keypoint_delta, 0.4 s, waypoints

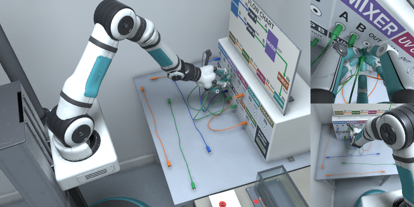R 197 1003 1063, 82 53 20, 7 26 -96, 8, tips 0 -13 144, 13 -4 144, 7 9 143, -6 10 144, -12 -5 143. Camera 1170, -7 72 69, 99 10 0

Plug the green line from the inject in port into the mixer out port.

R510500503501503491500499507t500510494i484505490m491487490r509486490l516506490
